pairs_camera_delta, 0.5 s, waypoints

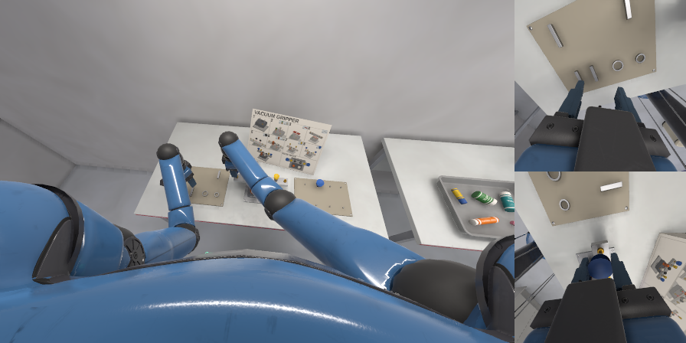R -109 -2 857, 0 51 86, 10 -85 51, 39. L -337 45 848, 0 51 86, 81 50 -30, 59. Base. Head 6 59. Camera 894, 0 -51 -86

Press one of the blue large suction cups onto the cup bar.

R: position x=+1 y=+3 z=+4 rotation rx=+0.1 ry=-0.4 rz=+0.1 grip=-10 | L: position x=+1 y=+0 z=+0 | base forward=+0 left=+0 turn_left=+0.0
